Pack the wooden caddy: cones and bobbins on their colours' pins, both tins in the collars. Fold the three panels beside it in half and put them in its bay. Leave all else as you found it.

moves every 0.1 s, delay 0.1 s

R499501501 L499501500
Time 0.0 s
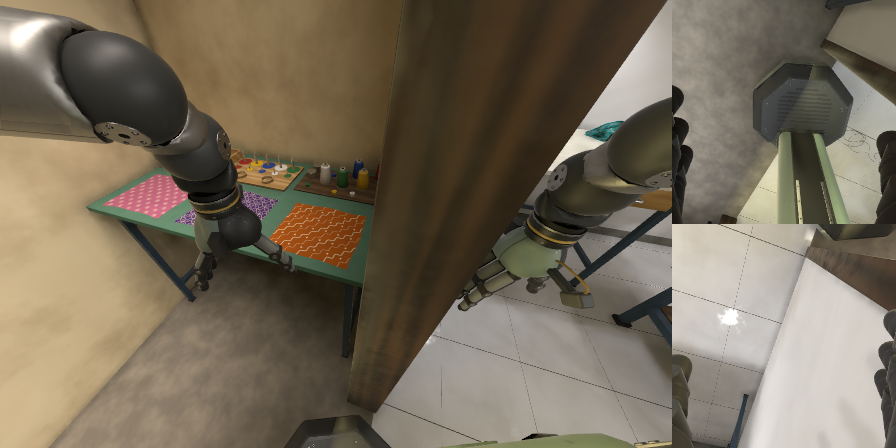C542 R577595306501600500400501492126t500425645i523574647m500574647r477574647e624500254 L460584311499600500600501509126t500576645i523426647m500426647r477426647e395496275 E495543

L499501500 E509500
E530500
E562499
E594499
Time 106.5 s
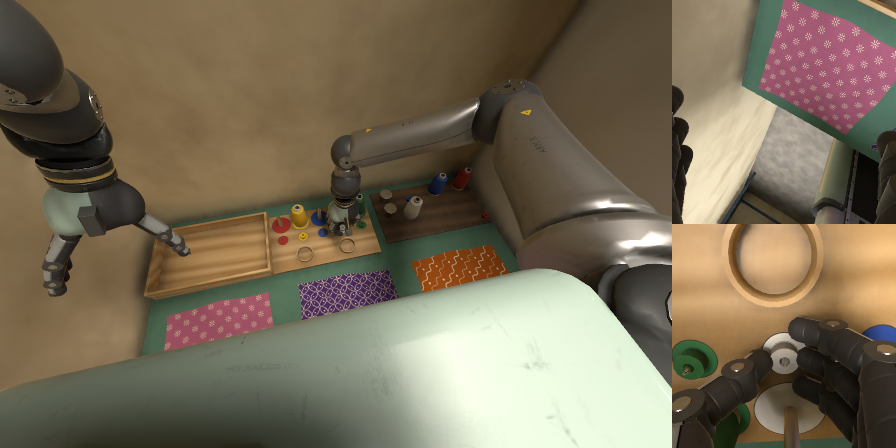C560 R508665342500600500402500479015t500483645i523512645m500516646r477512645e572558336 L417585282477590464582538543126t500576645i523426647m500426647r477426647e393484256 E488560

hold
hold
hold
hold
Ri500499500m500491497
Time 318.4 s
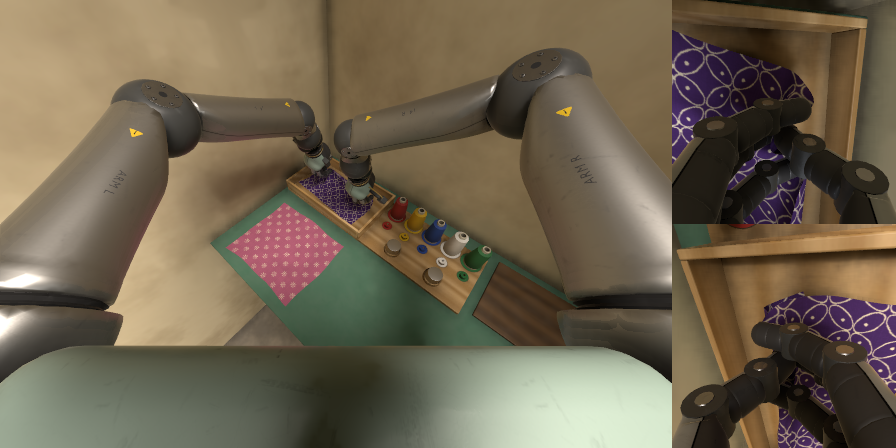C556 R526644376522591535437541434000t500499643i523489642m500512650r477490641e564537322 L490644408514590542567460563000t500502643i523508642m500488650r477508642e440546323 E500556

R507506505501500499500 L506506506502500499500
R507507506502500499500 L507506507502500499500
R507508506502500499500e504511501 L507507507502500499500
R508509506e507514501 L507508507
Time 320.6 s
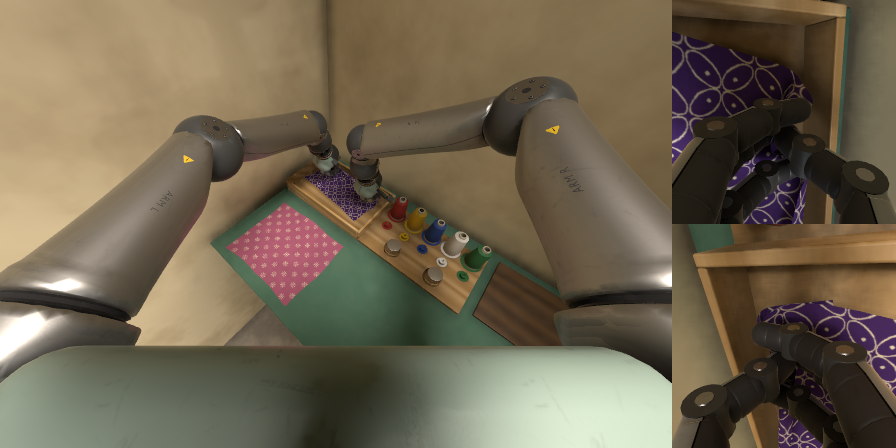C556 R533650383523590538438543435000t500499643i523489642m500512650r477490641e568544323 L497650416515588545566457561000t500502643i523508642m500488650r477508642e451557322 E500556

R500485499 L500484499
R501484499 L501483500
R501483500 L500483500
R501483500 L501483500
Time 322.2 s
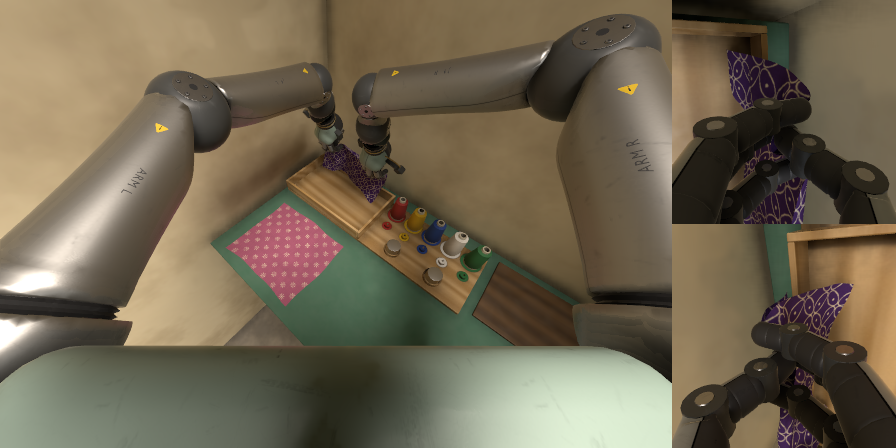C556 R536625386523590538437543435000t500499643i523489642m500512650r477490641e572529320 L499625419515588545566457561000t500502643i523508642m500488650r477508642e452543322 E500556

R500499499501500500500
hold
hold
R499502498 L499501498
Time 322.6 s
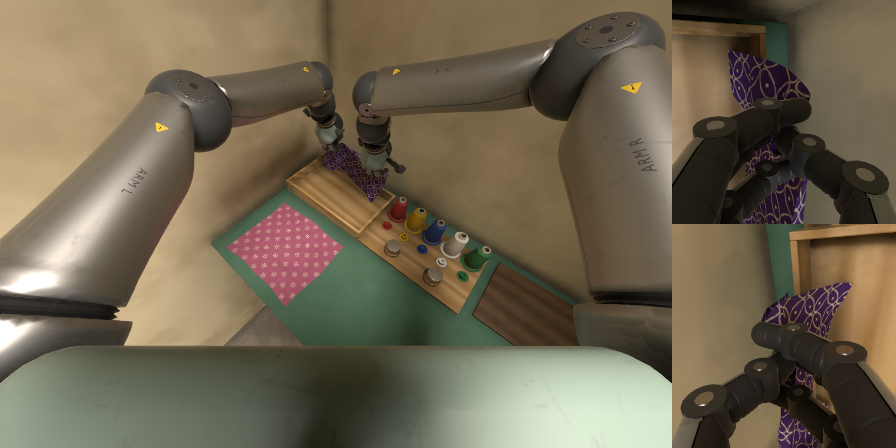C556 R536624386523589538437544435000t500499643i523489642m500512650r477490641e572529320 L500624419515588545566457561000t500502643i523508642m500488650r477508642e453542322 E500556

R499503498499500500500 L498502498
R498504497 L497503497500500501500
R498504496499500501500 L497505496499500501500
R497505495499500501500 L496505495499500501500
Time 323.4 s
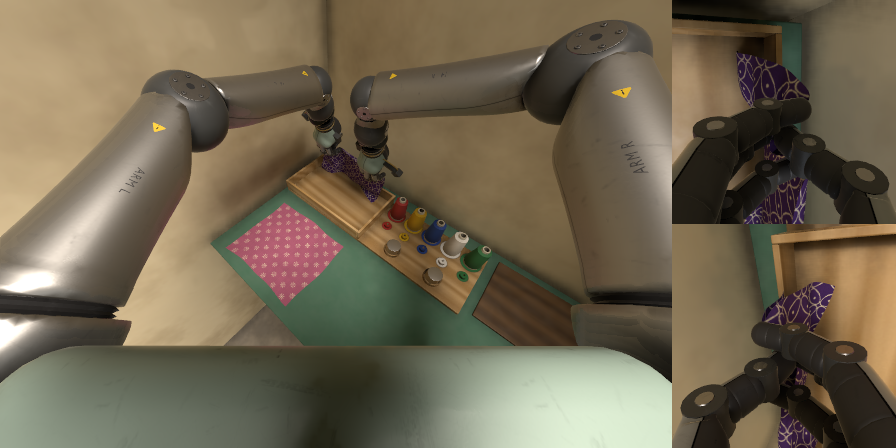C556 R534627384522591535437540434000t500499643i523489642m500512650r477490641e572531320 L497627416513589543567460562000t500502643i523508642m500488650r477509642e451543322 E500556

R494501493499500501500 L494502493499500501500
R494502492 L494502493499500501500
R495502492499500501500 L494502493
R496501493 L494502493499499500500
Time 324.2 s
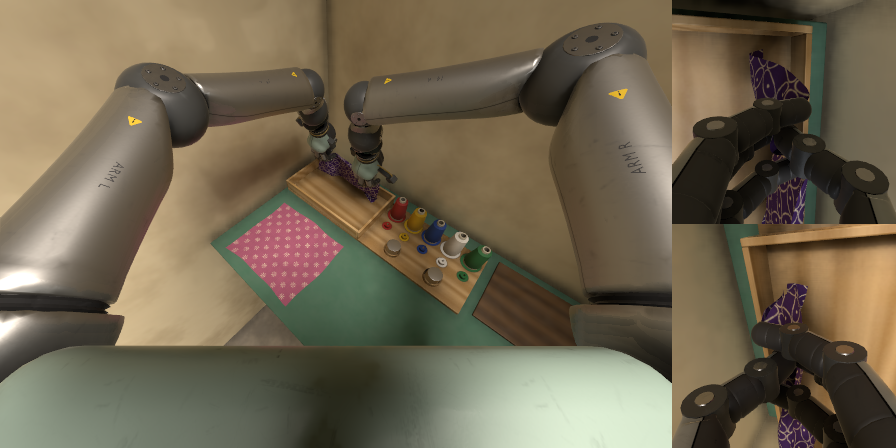C556 R529629379520592534436538433000t500499643i523489642m500512650r477490641e571531321 L493629411512591540567463564000t500502643i523508642m500488650r477509642e445541323 E500556

hold
R500500498500500501500
hold
hold
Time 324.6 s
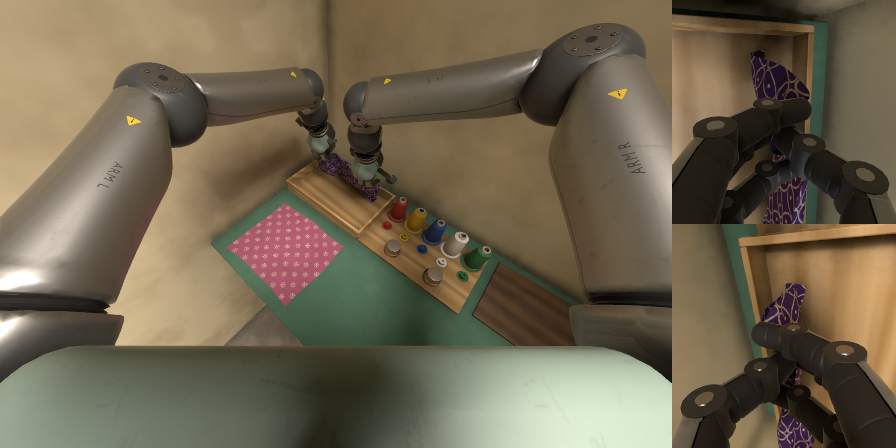C556 R529629379519592533436538433000t500499643i523489642m500512650r477490641e571531320 L493629411512591540567463564000t500502643i523508642m500488650r477509642e445541323 E500556

R500501499
R500502499 L499501499
R500503499 L499503498
R500505498 L499505498
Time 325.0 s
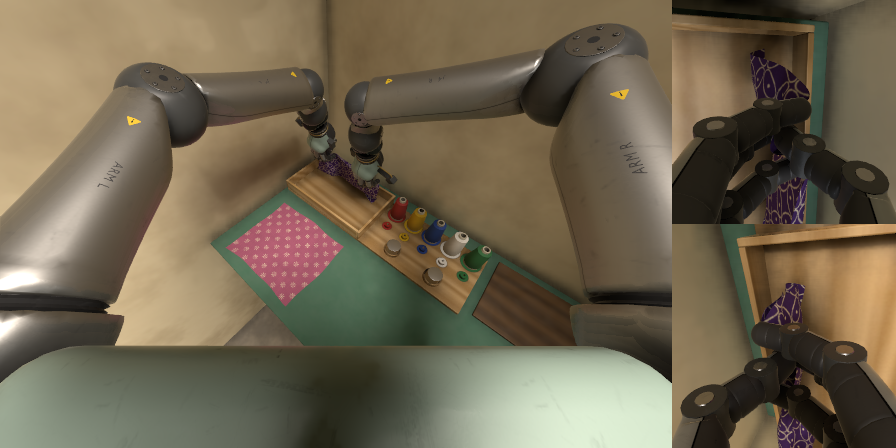C556 R529629379519592533436537433000t500499643i523489642m500512650r477490641e572531321 L493629411512591540567463564000t500502643i523508642m500488650r477509642e444541323 E500556

R499507498 L499506498
R499508498 L499507498
R499509498 L499509498
R500509499 L499509499
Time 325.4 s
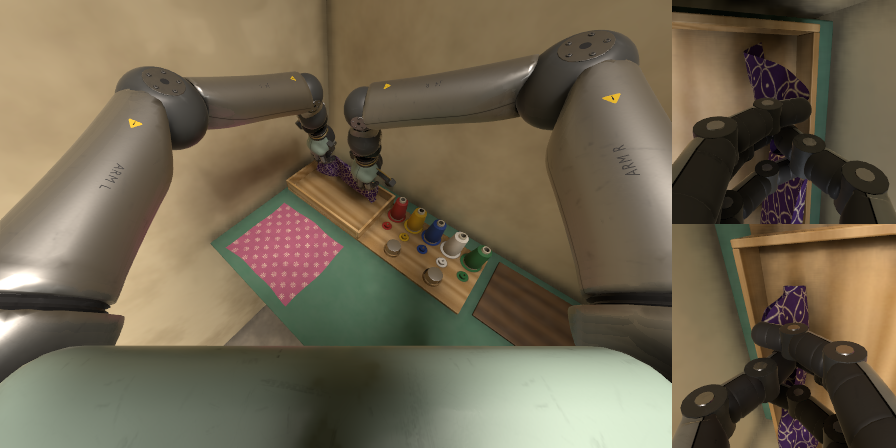C556 R529632378519592533436537433000t500499643i523489642m500512650r477490641e571533321 L492632411512591540567463564000t500502643i523508642m500488650r477509642e444542323 E500556

R501509500 L500509500
R502509500 L501508500
R503509501 L502508501
R503509502 L502508502
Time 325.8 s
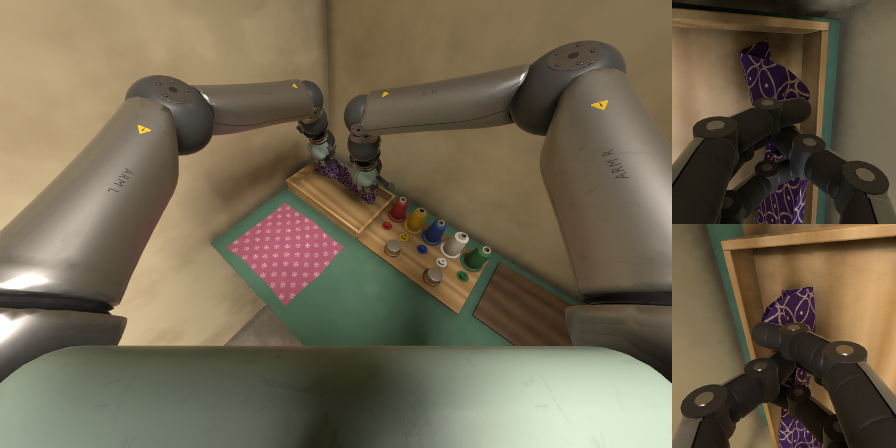C556 R529635379519592533436537433000t500499643i523489642m500512650r477490641e571535321 L493636411512591540567463564000t500502643i523508642m500488650r477509642e445545323 E500556

R503508502 L502508502
R503507502 L503507502
R503506501 L502506502
R502505501 L501504501
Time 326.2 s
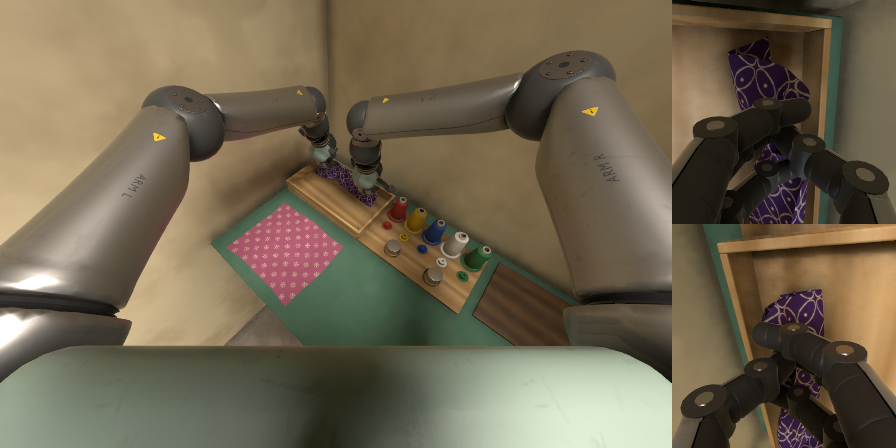C556 R530639380519592533436537433000t500499643i523489642m500512650r477490641e571538322 L494639412512591540567463564000t500502643i523508642m500488650r477509642e448548323 E500556

R501503500 L501503500
hold
hold
R500500499
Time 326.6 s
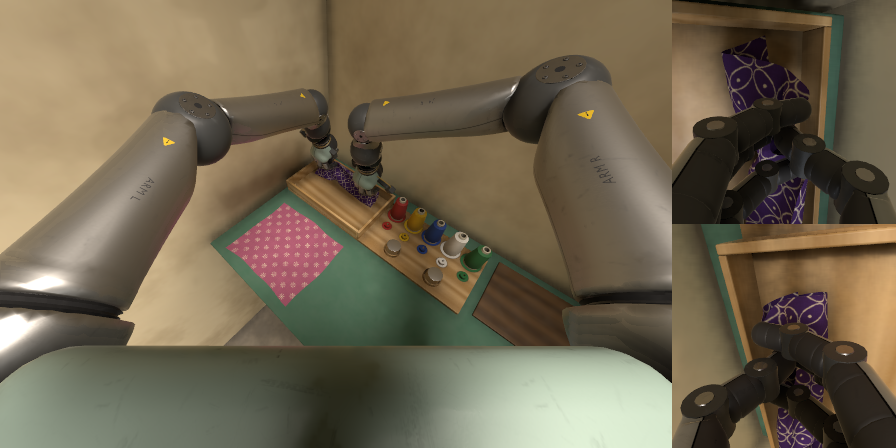C556 R531640381519592533436537433000t500499643i523489642m500512650r477490641e571539322 L494640413512591540567463564000t500502643i523508642m500488650r477509642e450549323 E500556

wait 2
R500502499 L499501499
R500503499499500500500 L499503498
R499505498 L499505498499500500500
R498506498499499500500e494501501 L499506498
R498507497499499499500 L498507497499499500500
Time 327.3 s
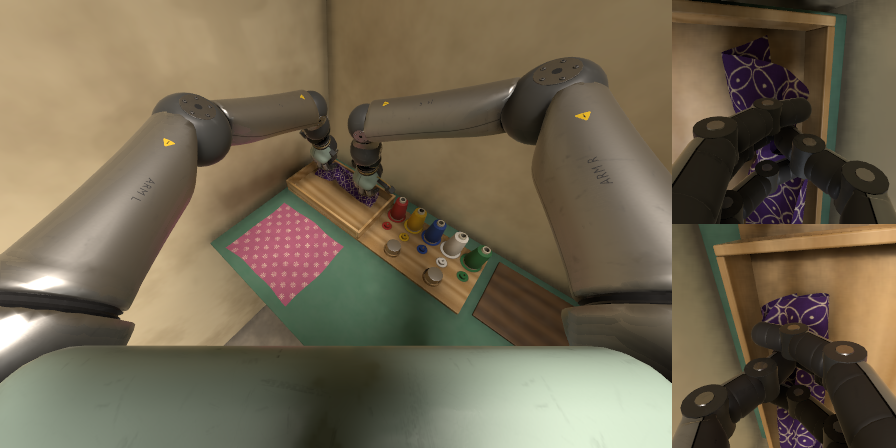C556 R531641381519593533436537433000t500499643i523489642m500512650r477490641e571539322 L494641413512591539567463565000t500502643i523508642m500488650r477509642e450550323 E500556

R498507496498500500500 L496508496498499500500
R497507495498500501500 L496507495498500500500
R496507494498500501500 L496507494498500501500
R496507493 L495506494498500501500
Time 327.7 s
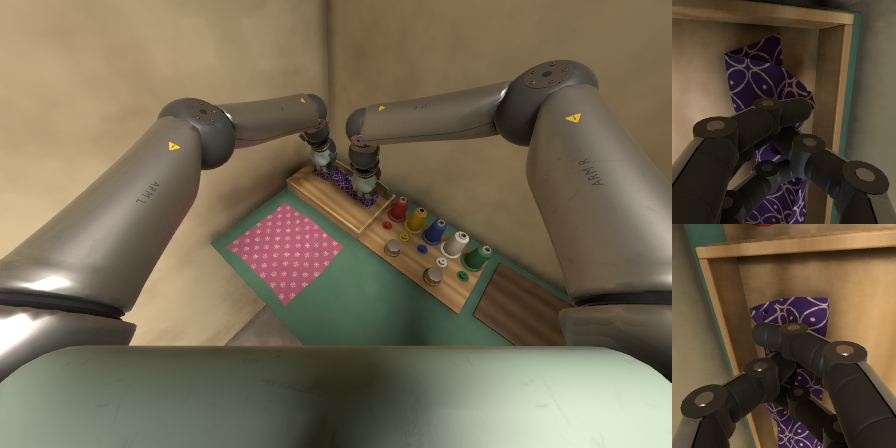C556 R530644379519593530436535432000t500499643i523489642m500512650r477490641e569540322 L493644412512592537567465566000t500502643i523508642m500488650r477509642e450551323 E500556

R495506493499500501500 L495506494498499500500
R495505494 L494506494498499500500
R496505494499499500500 L495505494
R496506493498499500500 L495505493498500501500
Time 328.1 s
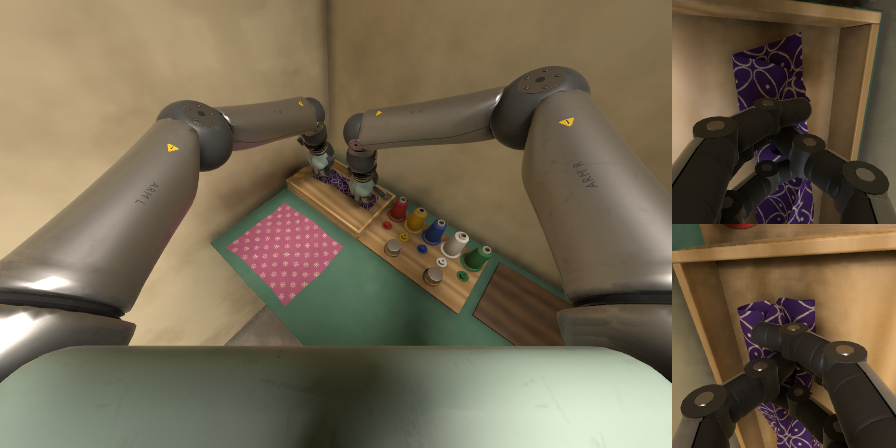C556 R527647377517594529436533431000t500499643i523489642m500512650r477490641e568542323 L491647409511593534566468567000t500502643i523508642m500488650r477509642e449552323 E500556

R495506493498500501500 L495505494
R495506494 L495505494499500500500
R495506493499500501500 L494506494498500500500
R495506493499500501500 L494506494
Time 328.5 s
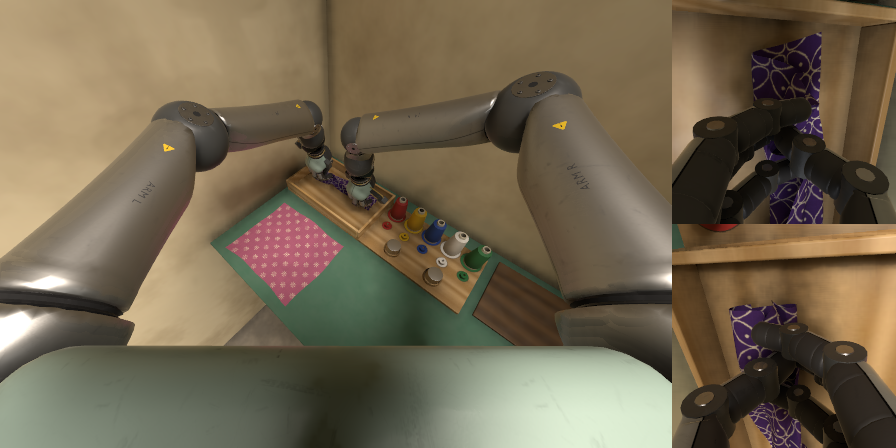C556 R525649375517595527436531430000t500499643i523489642m500512650r477490641e567543323 L489649407510594532567470568000t500502643i523508642m500488650r477509642e447552323 E500556

R496505494498500501500 L495505493498499500500
R496505494 L495505494
R496505494 L495505495499500501500
R497504495499500500500 L496504495499500501500
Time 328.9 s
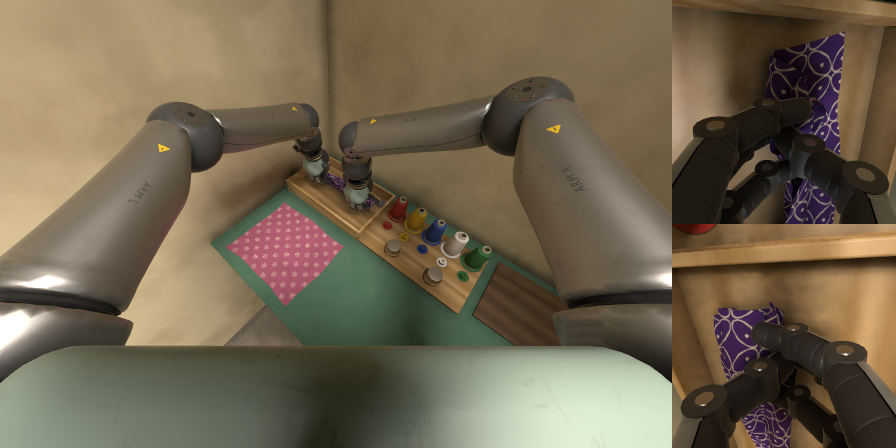C556 R523651372515596524435528429000t500499643i523489642m500512650r477490641e567545323 L487651405510595530566471569000t500502643i523508642m500488650r477509642e445553323 E500556

R498503496
L499501498
hold
hold
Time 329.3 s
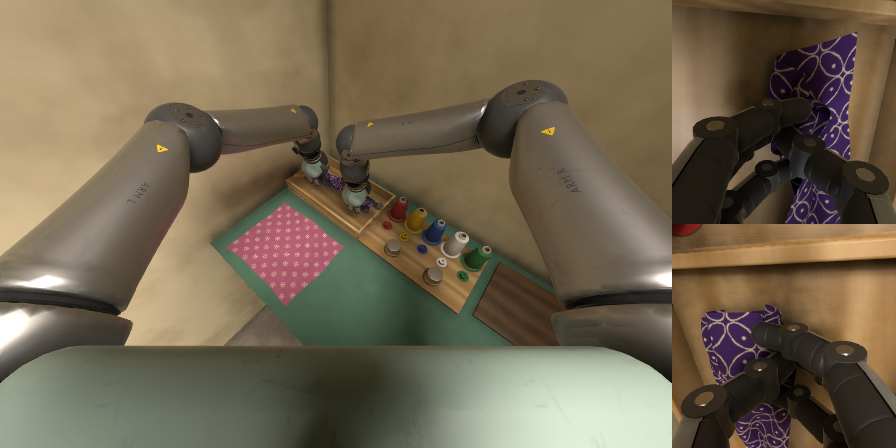C556 R522652371515596524435528429000t500499643i523489642m500512650r477490641e566546323 L486652403509595529567473569000t500502643i523508642m500488650r477509642e444553323 E500556

hold
R500501498499500501500 L499501499499500500500
R499502498499500502500 L498503498498499501500
R499504497498500504500 L497505497497499503500
R498506495496499505500 L496507496496499504500
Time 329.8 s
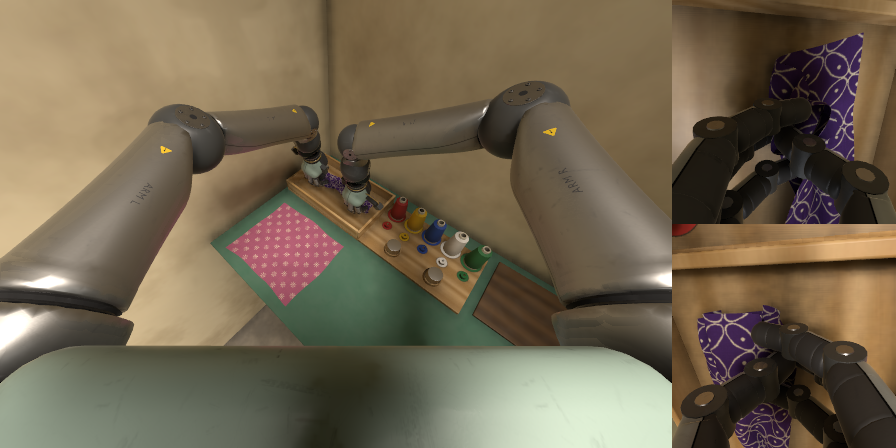C556 R522653371513597522435525429000t500499643i523489642m500512650r477490641e567546323 L485653403508596527566475570000t500502643i523508642m500488650r477509642e445554323 E500556

R497507495495499505500 L496507496495499504500
R497507495495500504500 L496506497495499504500
R498505496496500503500 L496505497496499504500
R499504497497499502500 L496506497
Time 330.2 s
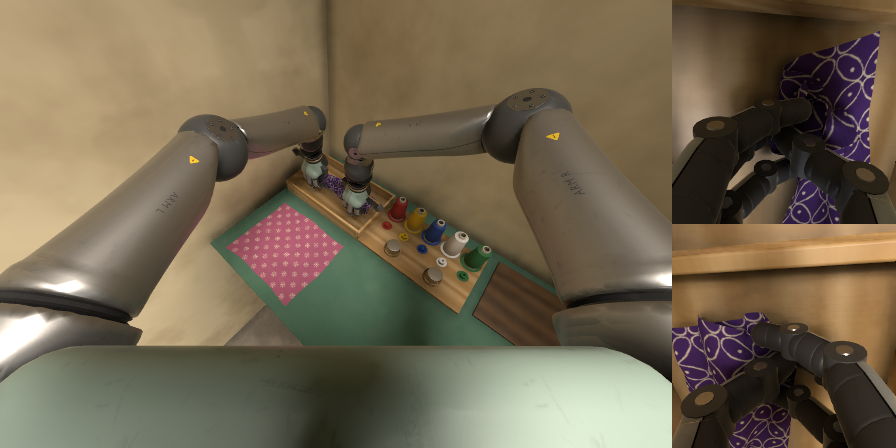C556 R520655369507599516434516427000t500499643i523489642m500512650r477490641e569548323 L484655402503598520567483572000t500503643i523508642m500488650r477508643e454557322 E500556

L497506497499499502500e511511497
L497506498499500501500
R500503498500500500500
hold
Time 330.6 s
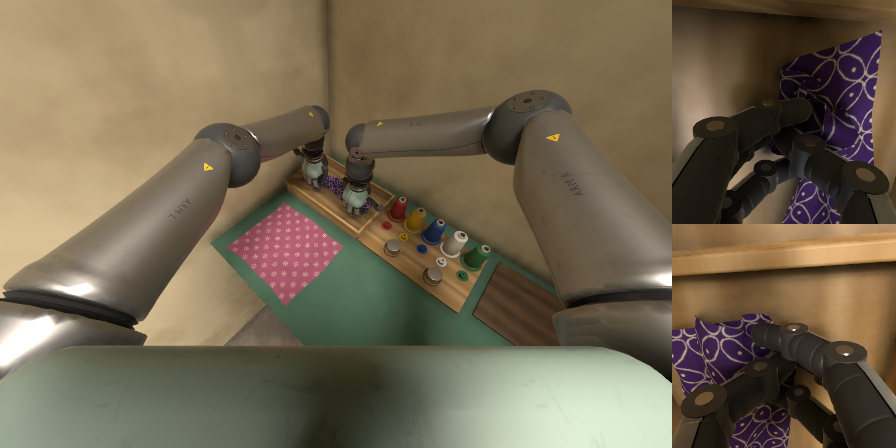C556 R520656369505599514434514426000t500499643i523489642m500512650r477490641e569549323 L484655402501598518567486573000t500502643i523508642m500488650r477508643e458560322 E500556

Ri500501500
Rt500510494i500505502m500484493r500505502 L498505498t500489493i500496501m500517492r500498500
Rt500503498i500509503m500487495r500509503 Lt500496498i500492503m500512495r500493502
R500502498t500493502i500516505m500495497r500516505 L498504499t500506502i500486505m500505497r500486504
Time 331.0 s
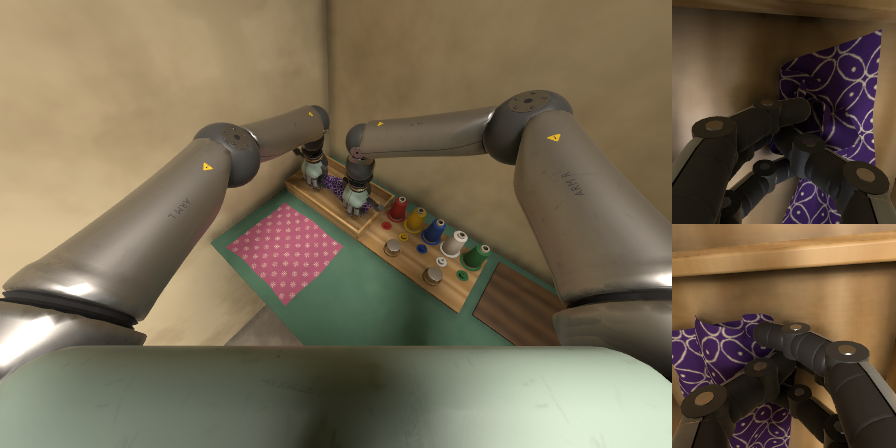C556 R520656369505599514434514426000t500499643i523492642m500512649r477492642e570549323 L483655402501598518567486573000t500503643i523506642m500488649r477506643e458560322 E500556

R500501498t500495502i500511504m500492497r500511504 Lt500505502i500490504m500507497r500489503
R500501499500500500500t500492502i500511502m500494496r500510502 L499503498t500509502i500488503m500504496r500488502
R500500500t500495502i500506501m500493497r500504501 Lt500506502i500493502m500505497r500496501
R500499499t500492501i500506500m500498497r500506500 L501500497t500508501i500490502m500501498r500494501
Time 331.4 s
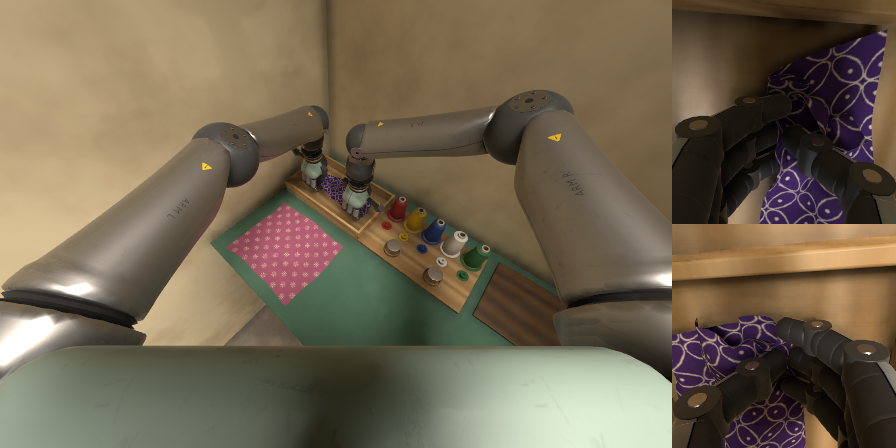C556 R520656368505599514434514426000t500492645i523505646m500509648r477505646e570549323 L483656401500598518567486573001t500509645i523494646m500491647r477494646e458559321 E500556

R499498499t500490500i500507500m500503497r500510500 Lt500510500i500488501m500496499r500490501
Rt500486499i500509500m500509498r500514500 L500500498t500511500m500490500r500485501
Rt500489499i500511500m500513500r500513500 Lt500509499i500491499m500488501r500482500
Rt500493500i500510500m500511502r500509501 Lm500490501r500483500
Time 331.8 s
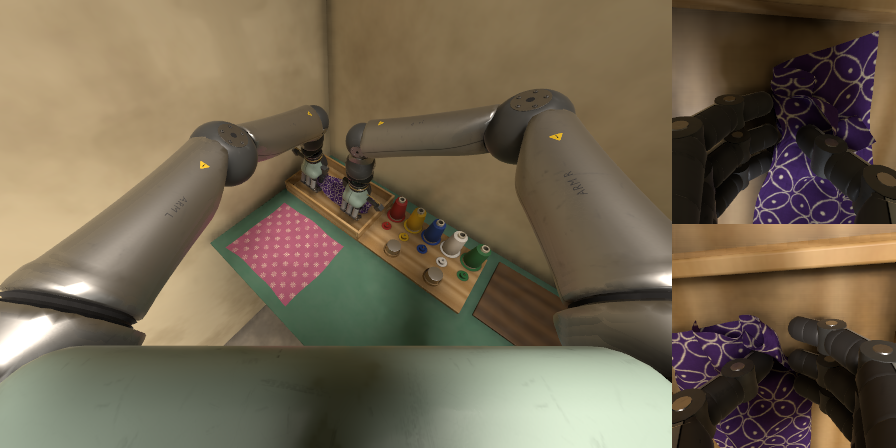C556 R520655368505599514434514426014t500481645i523514646m500513645r477515646e570548323 L483655401501598518567486573015t500519645i523482647m500486646r477485646e457559322 E500556

R500501499 Lr500485501
Rt500499500 Lt500502500r500489501
hold
Lr500494501
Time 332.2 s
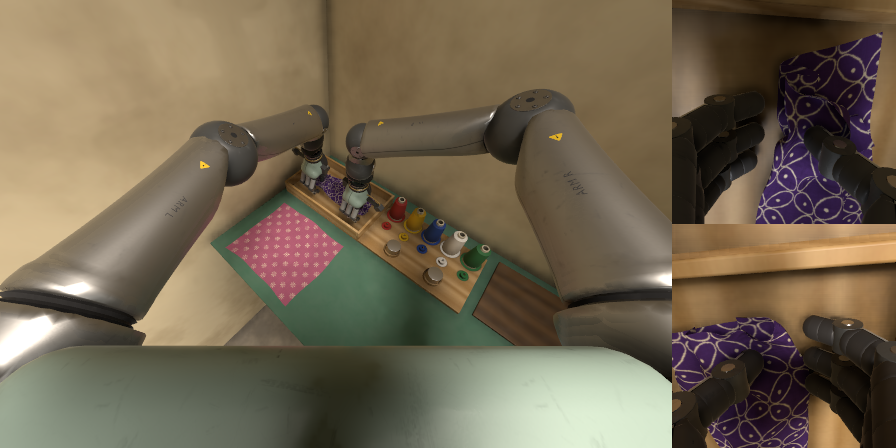C556 R520655368505599514434514426027t500477645i523522646m500521646r477522647e570548323 L483655401501598518567486573027t500523645i523478646m500479647r477474645e457559322 E500556

Lr500496502
Lr500497502
Lr500498502
Lr500499502
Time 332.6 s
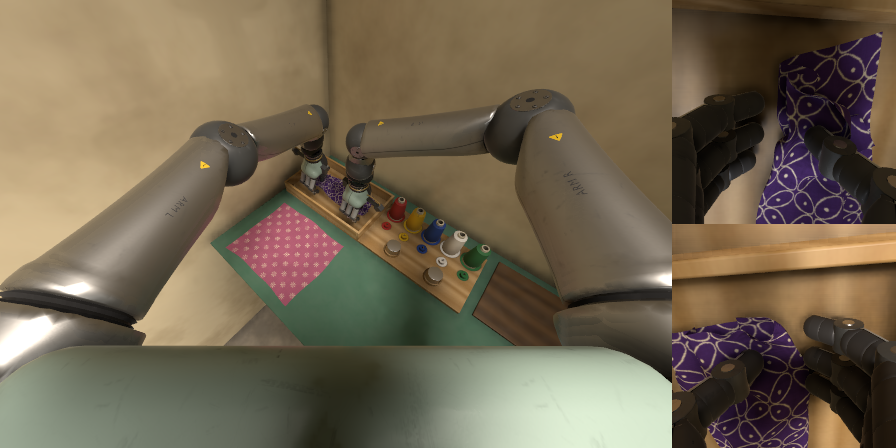C556 R520655369505599514434514426027t500477645i523522646m500521646r477522647e570548323 L483655401501598518567486573027t500523645i523478646m500478647r477473646e457559322 E500556

Lr500500502
Lr500500502
Lr500501502
hold
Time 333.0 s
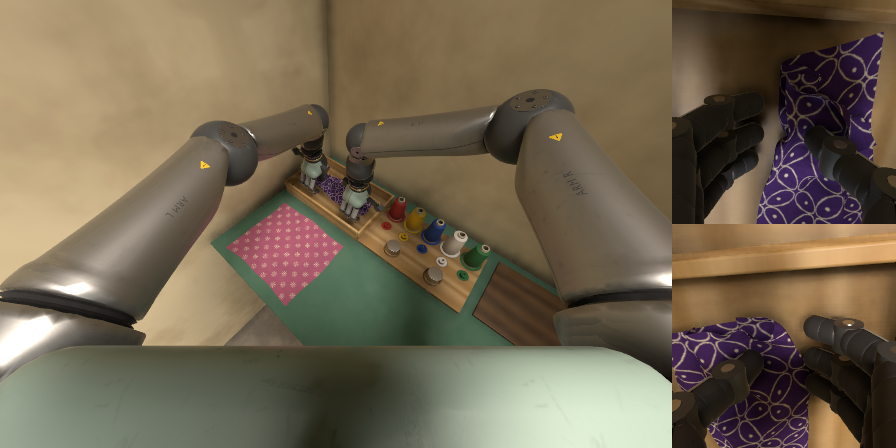C556 R520655369505599514434514426027t500477645i523522646m500521646r477522647e570548323 L483655401501598518567486573027t500523645i523478646m500478647r477475647e457559322 E500556

Lr500501502
hold
Lr500500501
hold
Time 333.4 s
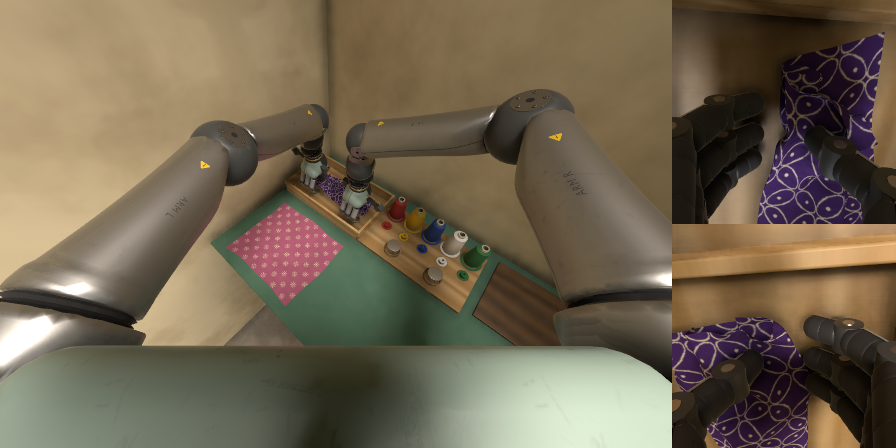C556 R520655369505599514434514426027t500476645i523522646m500521646r477522647e570548323 L483655401501598518567487573027t500523645i523478646m500478647r477478648e457559322 E500556

hold
hold
hold
Lr500499500
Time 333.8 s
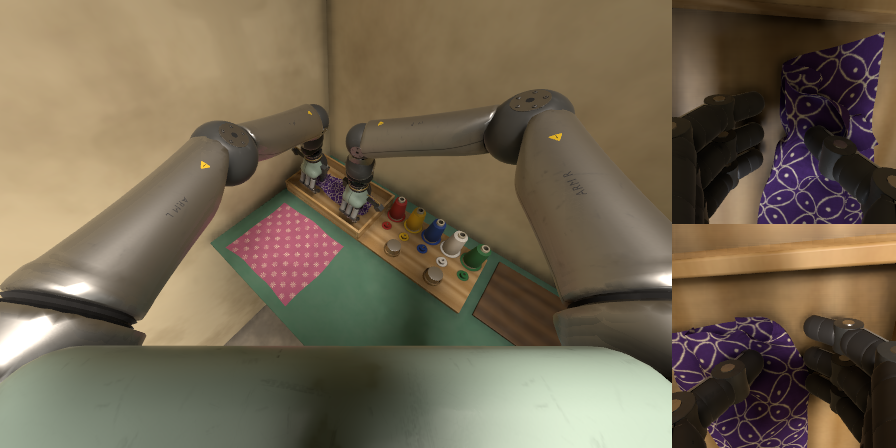C556 R520655369505599514434514426027t500476645i523522646m500521646r477522647e570548323 L483655401501598518567487573027t500523645i523478646m500478647r477478647e457559322 E500556

hold
hold
Lr500498501
hold
Lr500497501
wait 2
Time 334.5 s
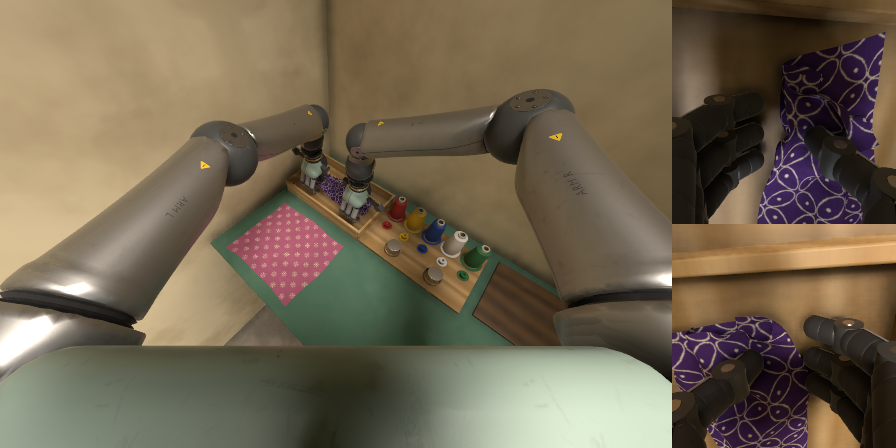C556 R520655369505599514434514426027t500476645i523522646m500521646r477522647e570548323 L483655401501598518567486573027t500523645i523478646m500478647r477479646e457559322 E500556

hold
Lr500496501
hold
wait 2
R500500499 Lr500496501
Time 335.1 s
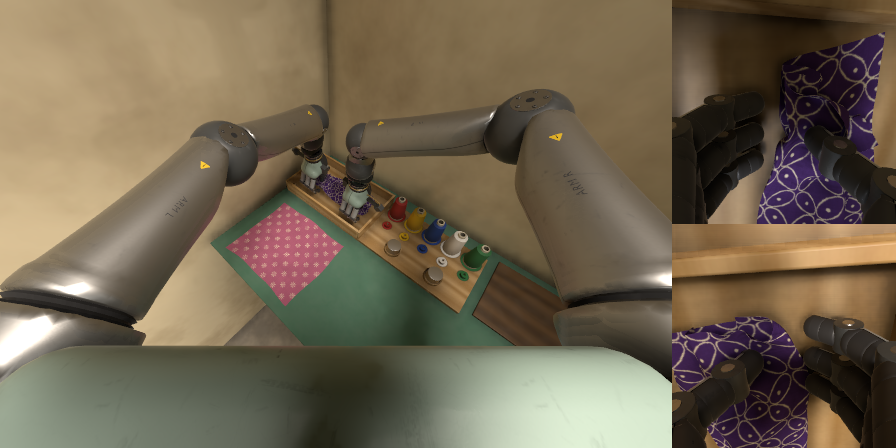C556 R520655369505599514434514426027t500476645i523522646m500521646r477522647e570548323 L483655401501598518567486573027t500523645i523478646m500478647r477479646e457559322 E500556

R500495500 L500497498
R500489501 L501491498
R499480501501500499500 L502481499501500499500r500499500
R499474501 L503474498502500499500r500502500
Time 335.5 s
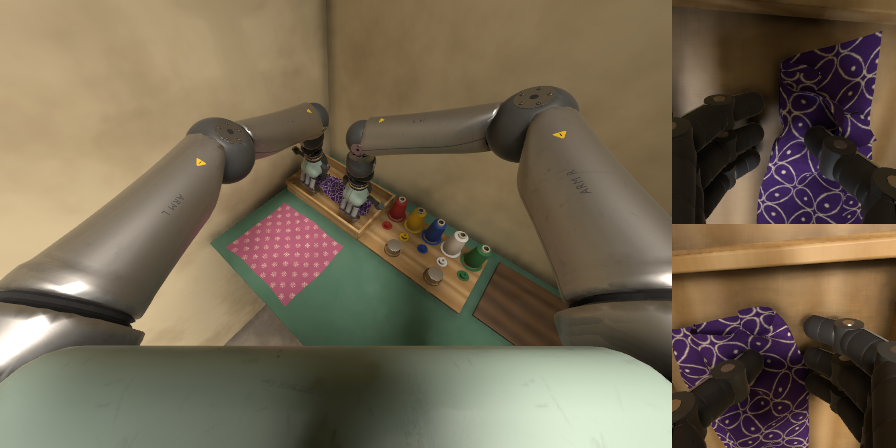C556 R520653369505599514434514426027t500476645i523522646m500521646r477522647e571547323 L483653401501598518567486573027t500523645i523478646m500478647r477476647e456557322 E500556

R500470502501500498500e499478498 L503470498502500499500
R500471502501500498500 L504472498501500499500
R500479501501500499500 L503479498
R500487500 L501487498501500500500
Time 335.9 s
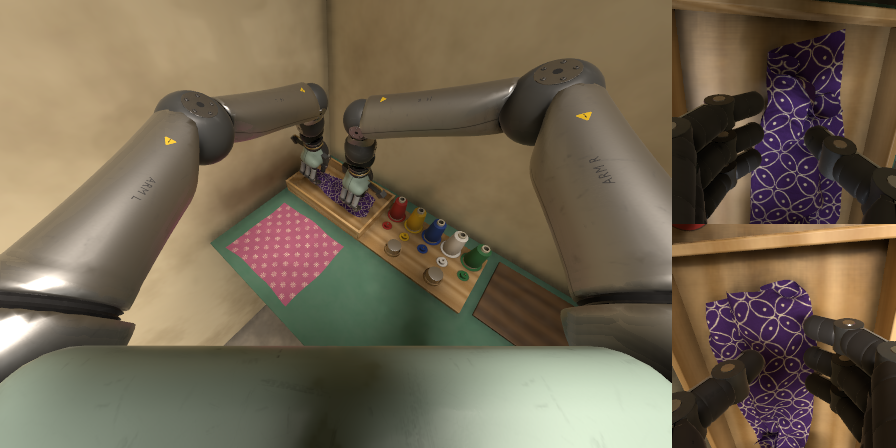C556 R520640370507598516434517427027t500476645i523522646m500521646r477522647e570539322 L485641401502598520567483572027t500523645i523478646m500478647r477477647e451548323 E500556

R500494500 L500493499
L500498499
hold
R500500499
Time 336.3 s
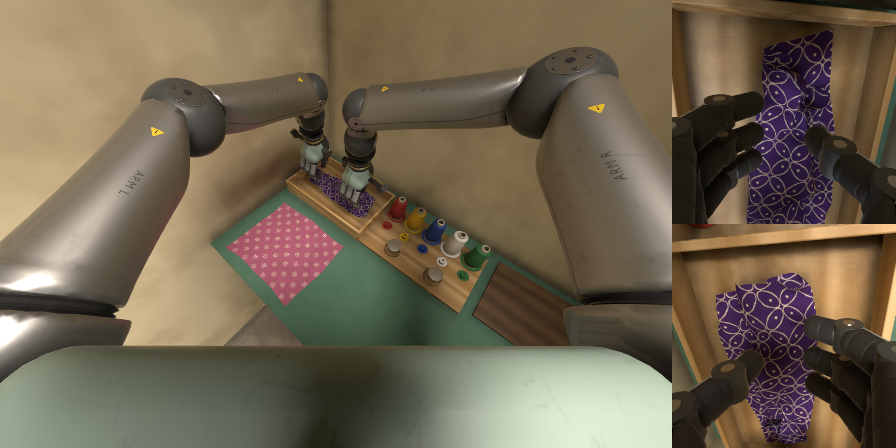C556 R520637370507598516434517427027t500476645i523522646m500521646r477522647e571537322 L486637401502598521567483572027t500523645i523478646m500478647r477478647e449545323 E500556

hold
hold
hold
L500501498
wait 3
Lt500503501i500496502m500497501r500496501
Lt500515505i500481504m500485504r500476504
Lt500530505i500455501m500466504r500446498
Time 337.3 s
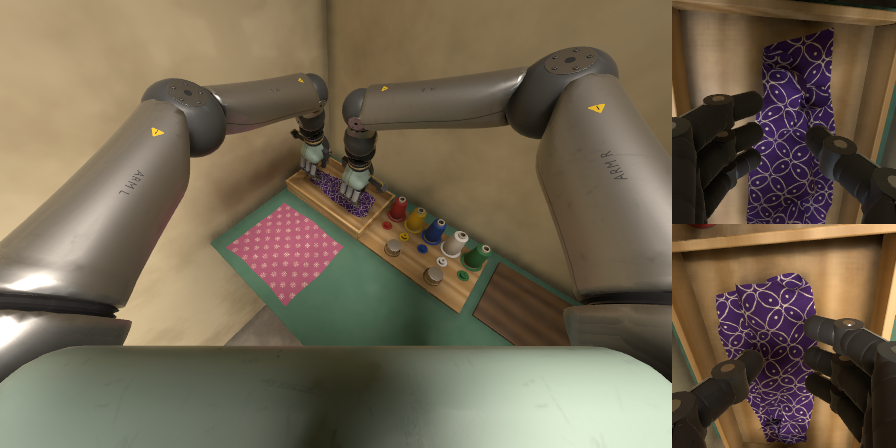C556 R520637370507598516434517427027t500476645i523522646m500521646r477522647e571536322 L486637401502598521567483572030t500525645i523476648m500477647r477475648e449545323 E500556

Lt500543501i500433487m500456500r500439489
Lt500540496i500447484m500463496r500452484
Li500470486r500474487
Li500487491r500486491
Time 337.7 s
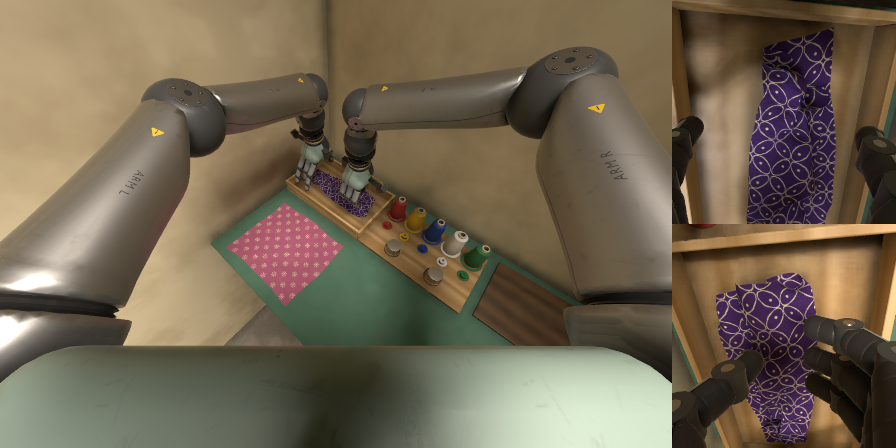C556 R520637370507598516434517427027t500476645i523522646m500521646r477522647e571536322 L486637401502598521567483572117t500566648i523411639m500432649r477412639e449545323 E500556

Li500490492r500490492
Li500492493r500492493
Rt500497501i500504501m500503501r500504501
Rt500485505i500517503m500516504r500519503 Li500497498r500497498
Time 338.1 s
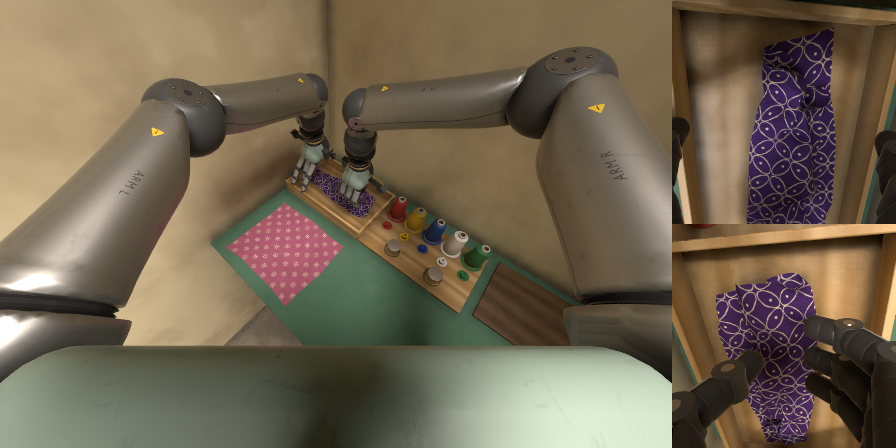C556 R520637370507598516434517427027t500476645i523522646m500521646r477522647e571536322 L486637401502598521567483572126t500575645i523399630m500427647r477399630e449545323 E500556

Rt500470505i500545501m500534504r500546501 Li500499500
Rt500457501i500567487m500544500r500567487
Rt500460496i500560480m500537496r500559480 Li500501501
Ri500537482
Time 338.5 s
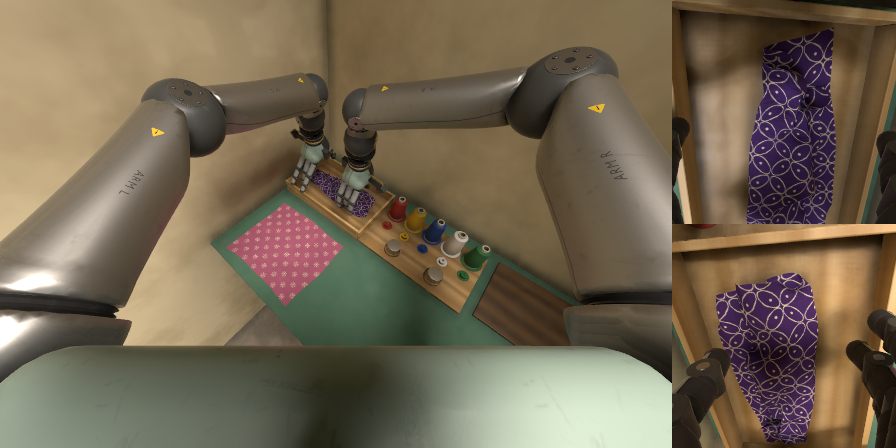C556 R520637370507598516434517427097t500444650i523576645m500559651r477577645e571536322 L486637401502598521567483572126t500576645i523397629m500427647r477397629e449545323 E500556

Rt500485495i500516489r500515489
Ri500506495r500507495
Rt500497499
Rt500502500m500497500 L500500499500499499500t500496500m500503500
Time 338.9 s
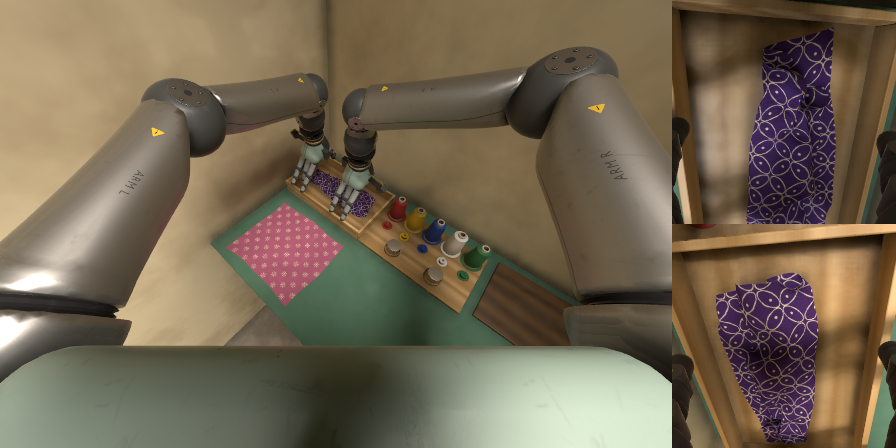C556 R520637370507598516434517427126t500425645i523601630m500573647r477602630e571536322 L486637401502598521567483572126t500576645i523398630m500427647r477397629e449545323 E500556

R501501500500501500500t500507500i500501499m500493500 L500500500500496498500t500493500m500506500
R501501500500502500500t500510500m500491500 L500501501500494497500t500490500m500509500
R501501500500502500500t500510499m500490499 L501501501499492497500t500490500m500510500
R501501500500502500500t500509499m500490499 L502501501499490496500t500491500m500510500
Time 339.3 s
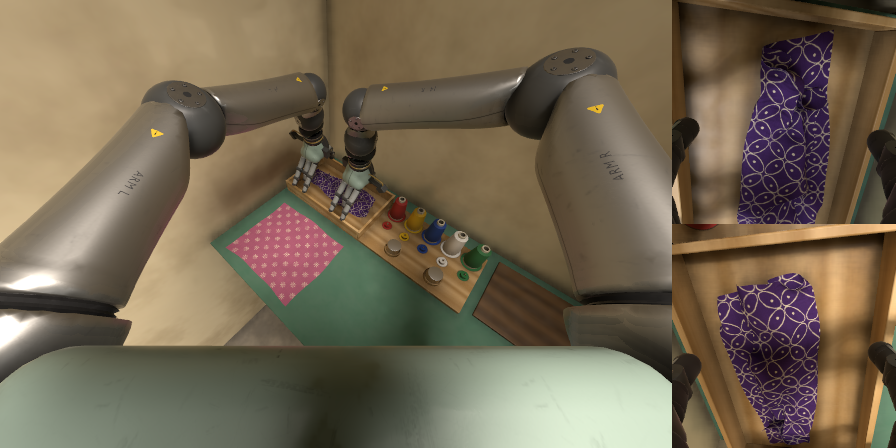C556 R520637371508598516433517428114t500433646i523602629m500565647r477603629e571537322 L486637401504598521561481577115t500567645i523398630m500435647r477397629e449546323 E500556

R502502500500503501500t500508500m500490500 L503501502500488495500t500492499m500510499
R502502500499503501500t500507500m500490500 L503501503500486494500t500494499m500510499
R503502501499504501500t500506500m500489500 L503501503499486494500t500494500m500510500
R503502501499505501500t500507500m500488500 L503502503499486494500t500493500m500511500
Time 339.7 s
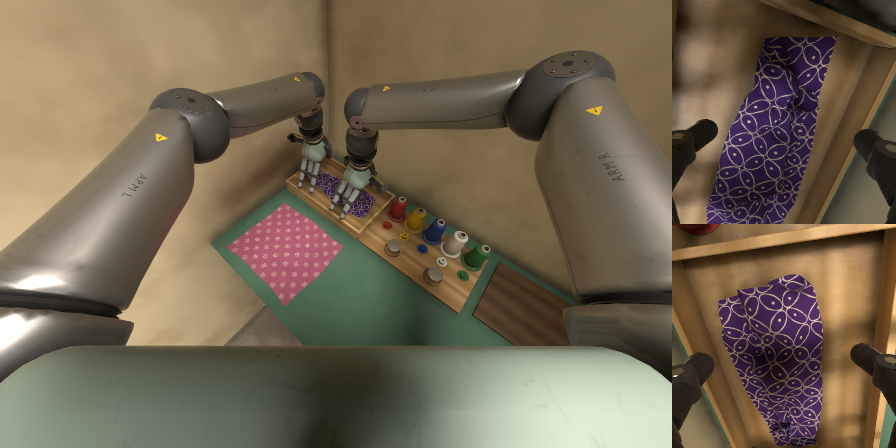C556 R521637371507599515429515431093t500442645i523602629m500552647r477603629e571537322 L487638403507597521544478587093t500558645i523398630m500447646r477397629e450548323 E500556

R504502501499506501500t500507499m500488500 L502502503500485494500t500492500m500511500
R504503501499506501500t500508499m500489500 L502502502500485494500t500492500m500512500
R504503502499506502500t500508500m500489500 L502503502499485493500t500491500m500512500
R504503502498507502500t500509500m500495500 L502503502499485493500t500491500m500512500
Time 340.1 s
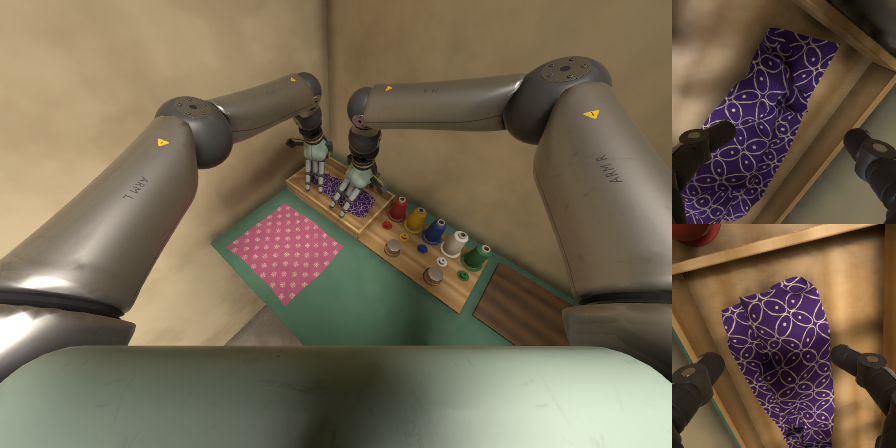C556 R523638372507599512423513437071t500450645i523602629m500539647r477603629e571539322 L489639405511597522521476595072t500551645i523398630m500461647r477397629e450551323 E500556

R505504502498507502500t500509500m500495500 L502503502500485494500t500491500m500505500
R504504502498507502500t500509500m500496500 L502504502500486494500t500491500m500505500
R504504502499508502500t500509500 L501504501499485493500t500491500
R504504501499508501500t500506500m500499500 L501503501499485494500t500490500
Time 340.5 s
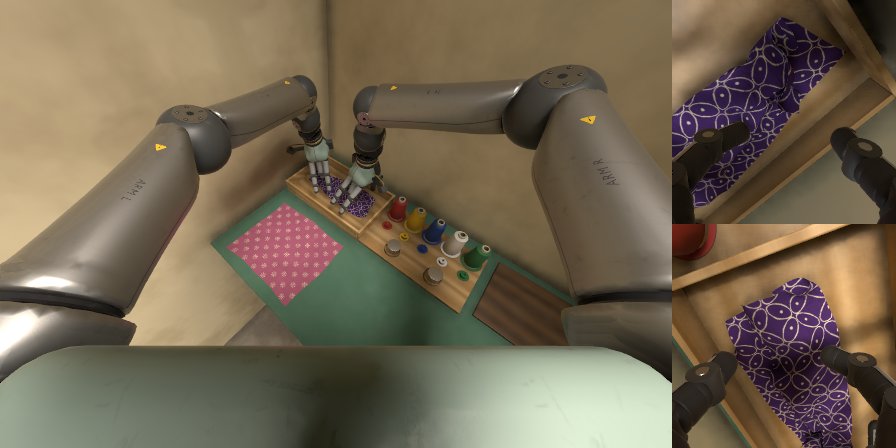C556 R524640373505600509416508446056t500459645i523602629m500532647r477603629e572541322 L490640406516596524497476597054t500541645i523398630m500469647r477397629e448554323 E500556

R505505502498508501500t500505499i500499501m500490498r500498501 L502504501498486494500t500498499m500503499
R505506502498507502500t500501500i500500501m500499500r500500499 L502505502498486493500t500492499i500501501m500514497r500502502
R505507502498507502500t500503500r500501499 L502505501498486493500t500498500i500499499m500500501r500501500
R505507502498507502500t500503500 L501506501497485493500i500499499m500499501
